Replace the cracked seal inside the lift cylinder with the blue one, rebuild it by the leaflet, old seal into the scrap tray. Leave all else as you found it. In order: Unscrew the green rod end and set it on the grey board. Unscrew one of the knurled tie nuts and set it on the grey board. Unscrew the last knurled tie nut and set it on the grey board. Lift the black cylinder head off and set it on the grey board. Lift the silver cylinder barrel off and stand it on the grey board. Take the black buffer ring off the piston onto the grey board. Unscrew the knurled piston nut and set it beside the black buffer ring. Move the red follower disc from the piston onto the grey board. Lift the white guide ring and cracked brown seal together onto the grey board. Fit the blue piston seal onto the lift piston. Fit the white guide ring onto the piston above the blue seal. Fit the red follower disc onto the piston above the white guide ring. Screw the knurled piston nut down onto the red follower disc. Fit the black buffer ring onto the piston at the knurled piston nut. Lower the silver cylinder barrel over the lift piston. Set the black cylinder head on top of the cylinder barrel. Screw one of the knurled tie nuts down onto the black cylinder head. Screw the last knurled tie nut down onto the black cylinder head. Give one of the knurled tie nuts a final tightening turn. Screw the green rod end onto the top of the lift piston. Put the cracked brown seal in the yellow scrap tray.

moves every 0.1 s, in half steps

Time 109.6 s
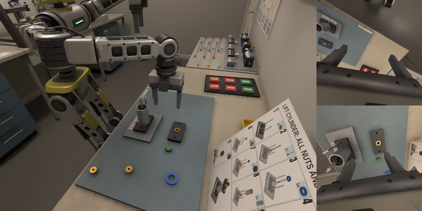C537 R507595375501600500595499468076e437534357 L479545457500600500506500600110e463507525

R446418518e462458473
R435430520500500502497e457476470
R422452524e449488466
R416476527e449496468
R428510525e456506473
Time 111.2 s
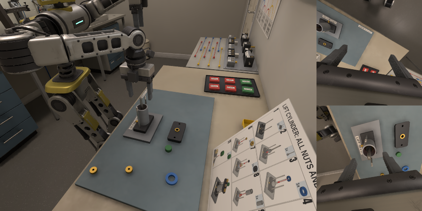C537 R482590384500600500595500468069e421532347 L479545457500600500506500600110e463507525

R500558500
R500558500
R500552500
R500544502
R500532502
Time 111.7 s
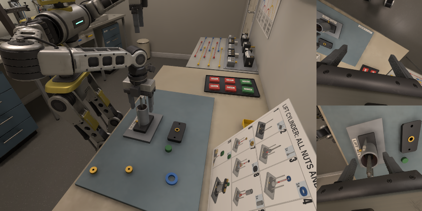C537 R482606384500600500595500468069e422536347 L479545457500600500506500600110e463507525

R500520500
R500510500
hold
hold
hold
hold
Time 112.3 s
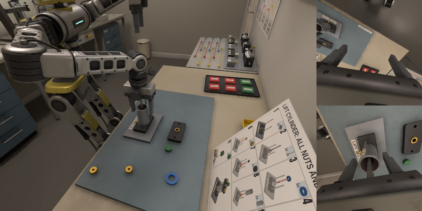C537 R482609384500600500595500468069e423537347 L479545457500600500506500600110e463507525

R500500498502500500460
R500500498500500500460
R500500500500500500460
R500500500500500500490
R500498500500500500490
R500492500500500500490
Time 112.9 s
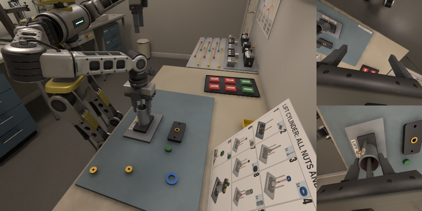C537 R482609384500600500595500468047e423537347 L479545457500600500506500600110e463507525

R500482500
R500470500
R500458500
R500442500e496476499
R500428500
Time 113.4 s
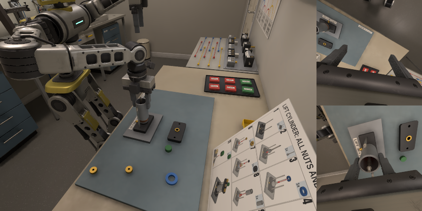C537 R482600384500600500595500468047e421534347 L479545457500600500506500600110e463507525

R500422500
R500422500
R502424500
R500428500
R500442500
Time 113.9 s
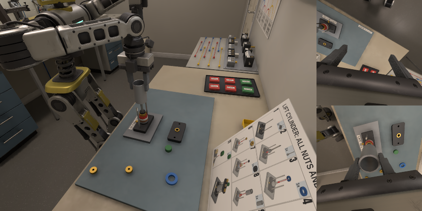C537 R482579384500600500595500468047e421528347 L479545457500600500506500600110e463507525

R500462500
R500482500
hold
hold
hold
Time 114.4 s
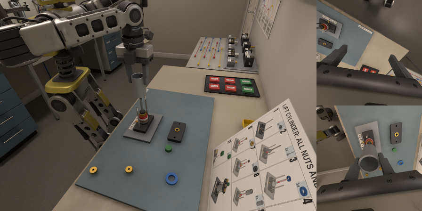C537 R482574384500600500595500468047e421527347 L479545457500600500506500600110e463507525

R504484503
R508472510
R523468531500494500500
R539478554500488500500e554476537
R552500571498486500500
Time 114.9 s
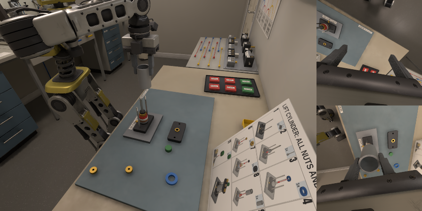C537 R489568392500600500596500473047e427524351 L479545457500600500506500600110e463507525

R555524577498484500500
R550550572500482500500
R545568561502482498500
R537582550502484498500
R530588544500484498500
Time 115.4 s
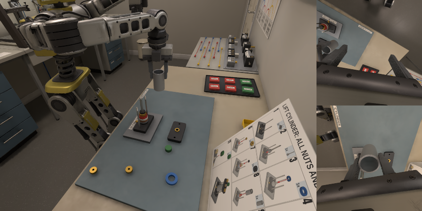C537 R500582408499600500599501487047e443527364 L479545457500600500506500600110e463507525

R529590540500484498500
R529592540500484500500
R526592535500486500500e529536540
R521588530500486498500
R515572519
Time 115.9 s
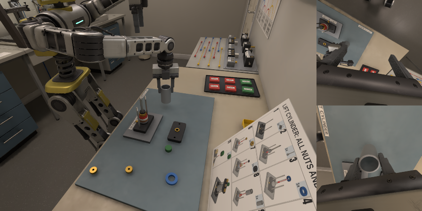C537 R507609418500600500600500502047e452537374 L479545457500600500506500600110e463507525

R506556509
R502536502500500500500
R500520500
R500508498
R500504498500500500525
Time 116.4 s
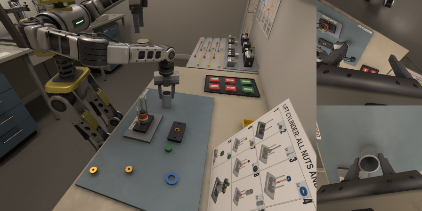C537 R508616419500600500600500502053e453542377 L479545457500600500506500600110e463507525

R500500500
hold
hold
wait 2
R500486500
R500468500
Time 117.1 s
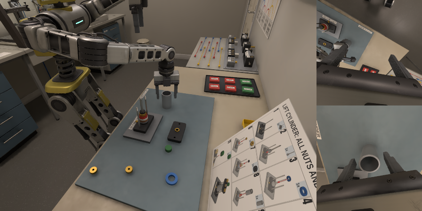C537 R508616419500600500600500502072e453542376 L479545457500600500506500600110e463507525

R498446498
R495436493500500500494
R484432479500494500500
R471438458500488500486
R458444439500482500500
